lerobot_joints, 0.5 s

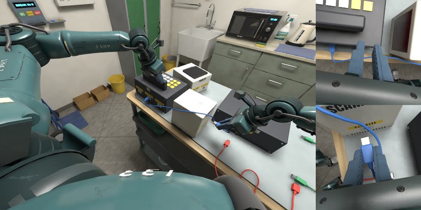R joints 91 35 -106 98 -84 45 -16, 490 -44 123, 14 48 -86, 97 -26 1, 17. L joints 106 63 -106 106 -93 62 24, 525 271 226, 42 -17 -89, -37 -93 1, 14. Torso joints 480. Base. Head 30 45. Camera 100 40 540, 61 35 -71, 50 -87 0
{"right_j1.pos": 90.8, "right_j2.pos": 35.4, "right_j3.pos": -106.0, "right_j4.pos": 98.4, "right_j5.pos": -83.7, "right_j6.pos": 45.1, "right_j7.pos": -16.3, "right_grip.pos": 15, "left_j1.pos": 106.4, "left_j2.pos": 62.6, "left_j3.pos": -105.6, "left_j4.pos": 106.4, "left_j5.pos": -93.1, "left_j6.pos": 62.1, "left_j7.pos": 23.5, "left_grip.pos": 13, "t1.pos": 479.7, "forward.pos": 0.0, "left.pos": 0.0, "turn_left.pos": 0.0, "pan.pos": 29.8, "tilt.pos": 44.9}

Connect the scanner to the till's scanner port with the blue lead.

{"right_j1.pos": 87.9, "right_j2.pos": 32.1, "right_j3.pos": -107.4, "right_j4.pos": 94.8, "right_j5.pos": -85.8, "right_j6.pos": 42.2, "right_j7.pos": -16.1, "right_grip.pos": 7, "left_j1.pos": 106.1, "left_j2.pos": 43.8, "left_j3.pos": -103.9, "left_j4.pos": 101.6, "left_j5.pos": -89.2, "left_j6.pos": 65.5, "left_j7.pos": 28.4, "left_grip.pos": 13, "t1.pos": 479.5, "forward.pos": 0.0, "left.pos": 0.0, "turn_left.pos": 0.0, "pan.pos": 29.7, "tilt.pos": 44.9}
